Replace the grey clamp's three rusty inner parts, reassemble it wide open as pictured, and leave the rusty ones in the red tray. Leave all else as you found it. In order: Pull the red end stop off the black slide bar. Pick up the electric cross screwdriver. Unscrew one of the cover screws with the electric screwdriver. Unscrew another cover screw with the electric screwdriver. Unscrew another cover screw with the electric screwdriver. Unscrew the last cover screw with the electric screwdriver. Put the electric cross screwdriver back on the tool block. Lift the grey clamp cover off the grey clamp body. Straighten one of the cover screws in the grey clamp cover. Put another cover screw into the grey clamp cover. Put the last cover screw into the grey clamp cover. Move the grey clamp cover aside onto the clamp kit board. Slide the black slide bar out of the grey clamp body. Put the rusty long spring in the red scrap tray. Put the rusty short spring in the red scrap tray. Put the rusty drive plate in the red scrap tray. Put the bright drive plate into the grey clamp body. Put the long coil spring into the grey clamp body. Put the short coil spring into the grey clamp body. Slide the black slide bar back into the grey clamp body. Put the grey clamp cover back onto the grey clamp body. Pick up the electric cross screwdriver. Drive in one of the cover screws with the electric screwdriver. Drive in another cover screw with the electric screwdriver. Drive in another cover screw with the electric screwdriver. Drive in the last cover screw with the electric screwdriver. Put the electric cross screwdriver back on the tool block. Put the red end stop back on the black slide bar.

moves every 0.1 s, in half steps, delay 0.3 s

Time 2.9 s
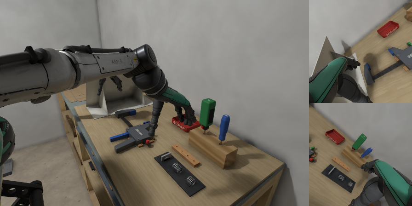C524 R511567362501600500582500558096t515488623i521606624m504606625r487607622l472604602e460513268 L443580467499600500418499442096t515512623i521394624m504394625r487393622l472396602e354580462

hold
R500492500 L500494500
R499478498e496480500 L499478498e504488494
R497462499e491458500 L497462499e503472488
R497448497501500497500e489444500 L497446499502500499500e502458486
R497444497e490444502 L497444499e505456487
R499448498e493448503 L499446498e504456489
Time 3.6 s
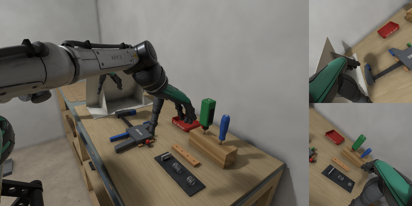C524 R512564362500600500582500558096t515488623i521606624m504606625r487607622l472604602e460512268 L443577467499600500418499442096t515512623i521394624m504394625r487393622l472396602e354579462

R503456501e495452504 L500458500e500460489
R501462502e497454503 L501464502e498462490
R501460502e495452504 L503462501e500462489
R500460500e495452504 L500458500e504462489
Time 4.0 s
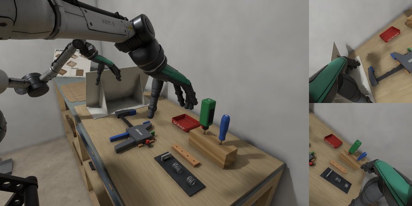C524 R511552362502600500582499558096t515488623i521606624m504606625r487607622l472604602e458500268 L443566467500600500418500442096t515512623i521394624m504394625r487393622l472396602e355570459

R500466500501500502500e498456505 L500464500e501466488
R500480500e502462504 L500480500498500501500e497474488
Re503480503 Le499490492
hold
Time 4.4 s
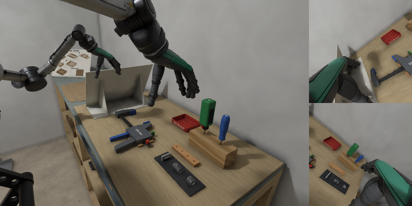C524 R511544362501600500582499558096t515488623i521606624m504606625r487607622l472604602e457490269 L443557467500600500418500442096t515512623i521394624m504394625r487393622l472396602e356561457

hold
hold
R500496500 L500496500
hold
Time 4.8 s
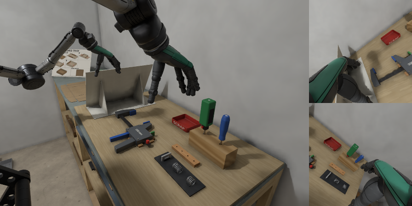C524 R511543362500600500581500558096t515488623i521606624m504606625r487607622l472604602e457485270 L443557467499600499418499442096t515512623i521394624m504394625r487393622l472396602e355558455

R504498494500502500500
R510500483501508502500
R517504470503514503500
R524508456507518506500
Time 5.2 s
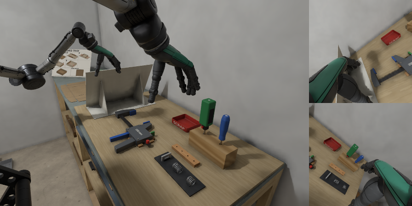C524 R511543362501600500581499558096t515488623i521606624m504606625r487607622l472604602e457485269 L443556467499600499418499442096t515512623i521394624m504394625r487393622l472396602e356558455

R528512444510524507500
R529518432510530509500
R529528428514534511500
R527540427515536513500
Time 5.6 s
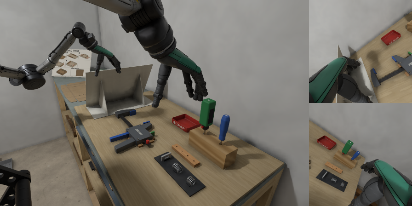C524 R516544355498600504587500549096t515488623i521606624m504606625r487607622l472604602e457488266 L443556468499600499418499442096t515512623i521394624m504394625r487393622l472396602e356558455

R523552429516538517500e492574449
R515562434518538520500
R505576447519538522500
R495586465520536524500
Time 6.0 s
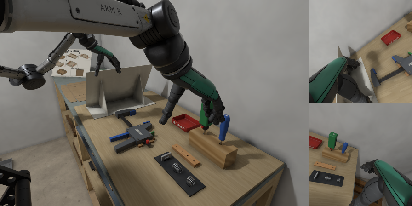C524 R521551340492598516597504526096t515488623i521606624m504606625r487607622l472604602e455497255 L443556467499600499418499442096t515512623i521394624m504394625r487393622l472396602e356558455

R488592483517530523500
R485594500511520519500e499610498
R484592518503506512500e501612513
R484584538497494503500e508614532
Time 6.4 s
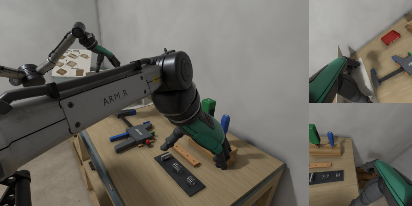C524 R522567331482592534598519501096t515488623i521606624m504606625r487607622l472604602e453518247 L443556467499600499418499442096t515512623i521394624m504394625r487393622l472396602e356558455

R481576556493484499500e510610548
R473570578489478496500e513604564
R464560597489474494500e514596577
R455552610488472492500e515584588
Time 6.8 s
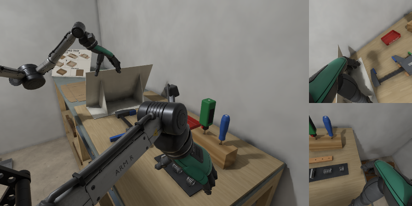C524 R518586335476590536597526499096t515488623i521606624m504606625r487607622l472604602e454542249 L443556467499600499418499442096t515512623i521394624m504394625r487393622l472396602e356558455

R450540619489468490500e514572595
R443524624487466486500e512560600
R439510624488466483500e508546602
R437496620490468483500e505534601
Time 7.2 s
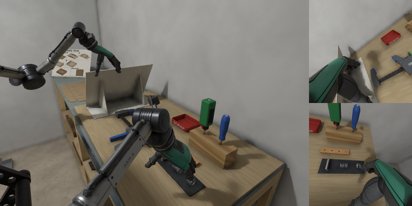C524 R511599356474594523596523515096t515488623i521606624m504606625r487607622l472604602e457562265 L443556467499600499418499442096t515512623i521394624m504394625r487393622l472396602e356558455

R439484613492470482500e503524595
R440478601493472479500e502516589
R443472589494474481500e500508579
R448470576495478483500e498504569
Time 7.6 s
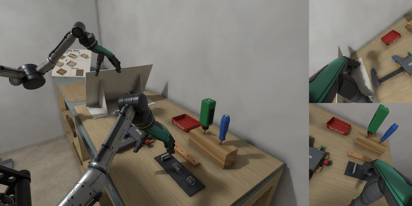C524 R499601381481598509592515537096t515488623i521606624m504606625r487607622l472604602e459572286 L443556467499600499418499442096t515512623i521394624m504394625r487393622l472396602e356558455

R456470563497482484500e497500558
R463476549498486486500e496498545
R473482534498490490500e497498532
R483488521499494494500
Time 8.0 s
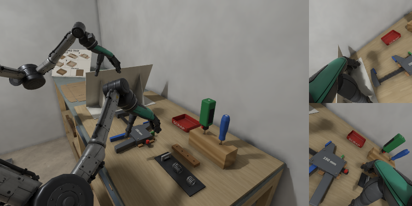C524 R488595399493600501585505552096t515488623i521606624m504606625r487607622l472604602e459575304 L443556468499600499418499442096t515512623i521394624m504394625r487393622l472396602e356558455

hold
R498498501
hold
hold
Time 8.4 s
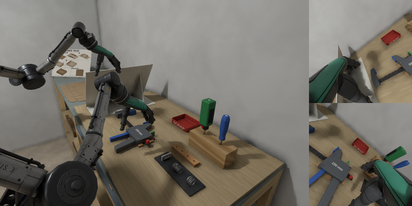C524 R483592405500600500582500558096t515488623i521606624m504606625r487607622l472604602e459574311 L443556468499600499418499442096t515512623i521394624m504394625r487393622l472396602e356558455

hold
Lr500504501
Li501500500m501500500r500524499l501512505
Li502500500m502500500r501557481l504543504
Li502500500r502559455l507562480
Lr503536450l505548456
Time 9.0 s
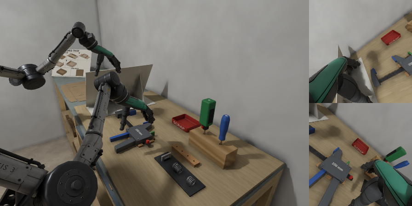C524 R483592405500600500582500558096t515488623i521606624m504606625r487607622l472604602e459574311 L443556467499600499418499442096t515512623i521394624m504394625r487394622l472396602e356558455

Lr501510466l502520458
Ll500502480
Lr500500495l501500495
Ll501500498
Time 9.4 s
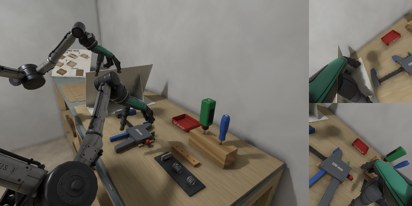C524 R483592405500600500582500558096t515488623i521606624m504606625r487607622l472604602e459574311 L443556467499600499418499442096t515512623i523394624m506394625r489460580l478460584e356558455

Rr500497501
Ri501500500m501500500r500476499l501488505 Ll501500498
Ri502500500m502500500r501442481l505457504
Ri502500500r502441455l507438480
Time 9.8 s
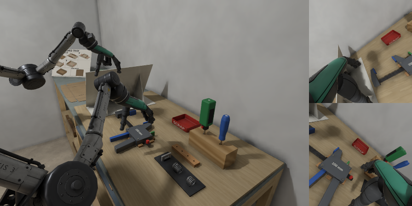C524 R483592405500600500582500558096t515488623i521606624m504606625r487607622l472604602e459574311 L443556467499600499418499442096t515512623i523394624m506394625r490460566l479462562e356558455

Rr503464451l505451456 Ll500500499
Rl503480459
Ll500499499
Rl500502494
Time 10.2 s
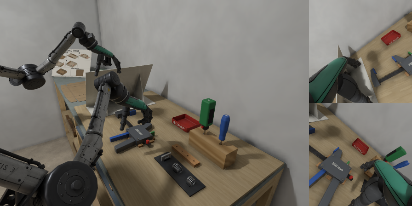C524 R483592405500600500582500558096t515488623i523605624m506606625r489543589l478547595e459574311 L443556467499600499418499442096t515512623i523394624m506394625r490460566l479462561e356558455

Rr500500498l500501497 B501501499
Rr500501496l500500497 B507503497
B516507493
Rr500500498 B524511490
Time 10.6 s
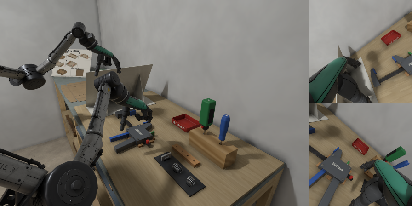C524 R483592405500600500582500558096t515488623i523606624m506606625r490539570l479539563e459574311 L443556467499600499418499442096t515512623i523394624m506394625r490460566l479461560e356558455

Rr500500499l500500499 B528514488
B527513488
B521510490
B512506494
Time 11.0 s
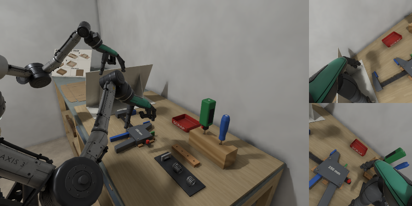C524 R488592409500600501583500556096t515488623i523606624m506606625r490540566l479539560e461574315 L450556472499600500417499444096t515512623i523394624m506394625r490460566l479461560e361558461

hold
hold
hold
hold
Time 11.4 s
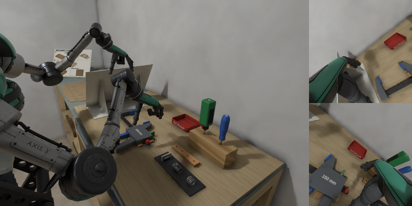C524 R495593415500600500584500554096t515488623i523606624m506606625r490540566l479539560e465574321 L458557479499600499416498446096t515512623i523394624m506394625r490460566l479461560e369558470

hold
hold
hold
hold
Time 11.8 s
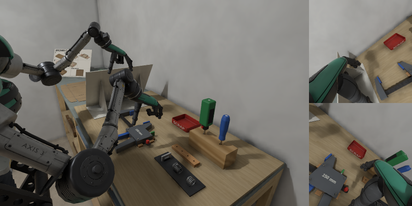C524 R494592414500600500584500554096t515488623i523606624m506606625r490540566l479539560e465574321 L457556478499600499416499446096t515512623i523394624m506394625r490460566l479461560e369558470

hold
hold
R501520502t500503501i500494501m500497500 L503518492501506497500t500497501i500506501m500503500
R500540500t500509501i500488501m500491500 L505538482502514495500t500495501i500508501m500505500
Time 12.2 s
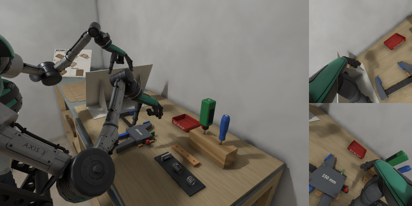C524 R494592414500600500584500554096t515488623i523606624m506606625r490540566l479539560e465574321 L457556478499600499416499446096t515512623i523394624m506394625r490460566l479461560e369558470

R499560498t500512501i501486501m500488500 L507560473503522492500i501507501m500505500
R500566500t500512500i501488500m500488500 L511572466501526488500t500495501i501505500m500505500
R500562500t500511500i500489500m500488500 L513584461503530488500t500494500i500505500m500505500
R500546500t500513500i500489500m500488500 L513586461503530488500i500504500m500505500
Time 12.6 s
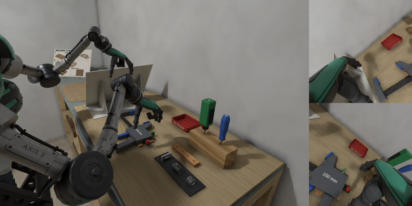C524 R494598414500600500584500554089t515494624i523596626m506600625r490540566l479539560e464576320 L458561476502600500412502452094t515508624i523402625m506398625r490460566l479461560e367561469

R502524499t500514500i500489500m500488500 L513588461503532488500t500496500i500505500m500505500
Rt500512500i500489500m500488500 L513588461502532486500t500495500i500505500m500505500
Rt500509500i500495500m501490500 L513588459502532486500t500495500i500504500m501505500
Rt500502500i500497500m501495500 L512586462503530488500t500495500i500504500m501505500
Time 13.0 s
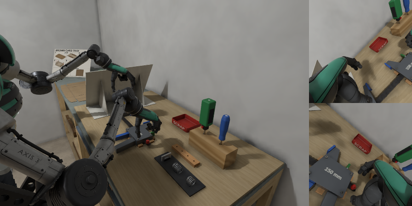C524 R494609414500600500584500554058t515510624i524581626m506584625r490540566l479539560e461579318 L461579468510599501405510472081t515502624i524407626m506404625r490460566l479461560e358569466

Rt500502500i500499500m500497500 L512582464503528488500t500495500i500505500m500505500
Ri500497500 L511578466503526488500t500495500i500505500m500505500
Rt500509499i499494499m500495499r500500498l500500498 L508562474502522490500t500495500i500505500m500505500
Rt500502500i500499500m500499500r499500500l501500500 L506542480501516493500t500496500i500505500m500505500
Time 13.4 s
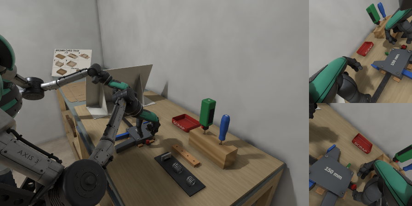C524 R495610414500600500584500554039t515519624i524573626m507573625r490540566l479539560e461579318 L464597460519598500402519495069t515496624i524413625m507410625r490460566l479461560e350575461

Ri500502500m500501500r500500501l500500501 L504520489500508496500t500496500i500505500m500505500
Rr500500501l500500501 Lt500496500i500505500m500505500
Lt500496500i500505500m500505500
Rt500499500 Lt500496500i500505500m500505500
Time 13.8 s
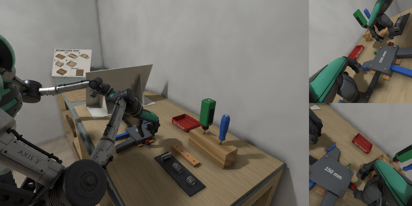C524 R495610414500600500584500554031t515524624i523570625m506571625r490540565l479539559e461579318 L466609454526597498404526509057t515490624i524420625m506416625r490460566l479461560e347578458

Lt500496500i500505500m500505500
Lt500496500i500505500m500505500
Lt500496500i500505500m500505500
Lt500496500i500506500m500505500
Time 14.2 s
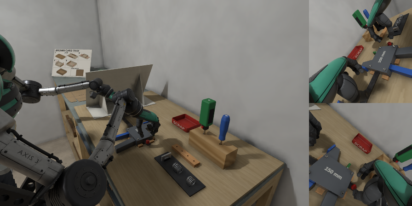C524 R495610414500600500584500554035t515522624i524572625m506572625r490540566l478539560e461579318 L466609454526597498404526509046t515486624i524426626m506423625r490460566l479461560e347578458

Lt500495500i500506500m500505500
Lt500495500i500506500m500505500
Lt500495500i500506500m500505500
Lt500495500i500506500m500505500
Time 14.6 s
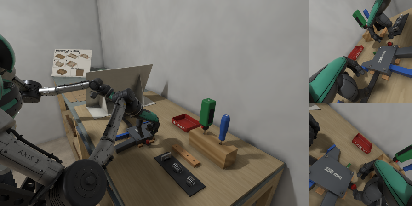C524 R495610414500600500584500554036t515521624i524572625m506572625r490540566l478539560e461579318 L466609454526597498404526509035t515481624i524433626m506429625r490460566l479461560e347578458

R499506498 Lt500495500i500506500m500505500
R498516496 Lt500495500i500506500m500505500
R498526496 Lt500495500i500506500m500505500
R500528496 Lt500495500i500506500m500505500
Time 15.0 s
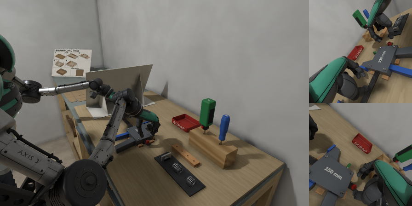C524 R495610414500600500584500554036t515521624i524572625m506572625r490540566l478539560e461579318 L466609454526597498404526509022t515475625i524440626m506436625r490460566l479461560e347578458

R500528496 Lt499495500m500505500
R500526496 Lt499495500i500503499m500505500
R498520496 Lt500494500m500505500
R499508498 Lt500494500m500505500
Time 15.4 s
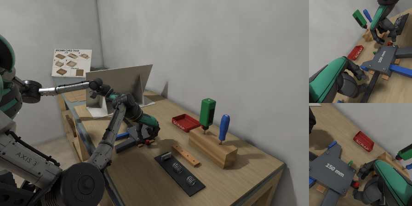C524 R494615413500600500584500554036t515521624i524572625m506572625r490540566l478539560e460580317 L466609454526597498404526509009t516469625i524447626m506442625r490460566l479461560e347578458

Lt500494500
Lt500494500
Rt500505500i500495500m500495500 Lt500496499i499502500m500502499
Lt501490496i498505498m499505497r500499498l500500498
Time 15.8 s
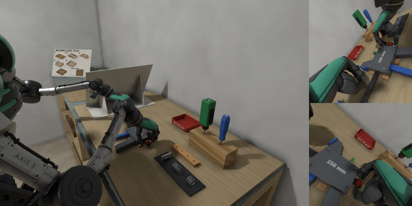C524 R494618413500600500584500554036t515521624i524572625m506572625r490540566l478539560e458581316 L466609454526597498404526509000t515462625i524450625m506448626r490460566l479461560e347578458

Rt500505500i500495500m500495500 Lt501486494i498507497m499508496r500500497l500500497
Rt500504500i500495500m500495500 Lt501492497i499504498m500504498r500500497l501500497
Rt500504500i500495500m500495500 Lt501497500i500501500m500501500r500500497l501499497
Rt500504500i500495500m500495500 Lt501497500r500500497
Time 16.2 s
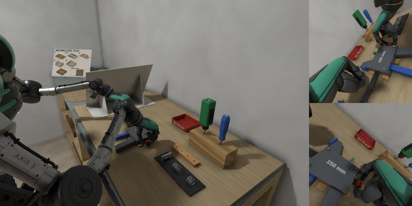C524 R494618413500600500584500554027t515526624i524568625m506568625r490540566l478539560e459581316 L466609454526597498404526509000t515458624i523451625m506450625r490460565l479461559e347578458

Rt500504500i500495500m500495500 Lt500497499r500499498l500499498
Rt500504500i500495500m500495500
Rt500504500i500494500m500495500 Lr500499501l500500501
Rt500505500i500494500m500500499
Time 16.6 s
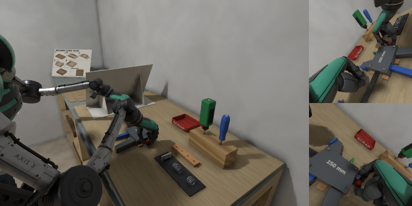C524 R494618413500600500584500554017t515530624i524562626m506562625r490540566l478539560e459581316 L466609454526597498404526509000t515458625i524449626m506450625r490460561l479460555e347578458

Rt500501500i500498500m500498499 Li499502499
Rt500507498i499496498m500495498r500500499l500500499 Lm500502499
Rt501515495i498493497m499491497r500500497l501500497 Lr500500499l500500499
Rt502520492i498490495m499489495
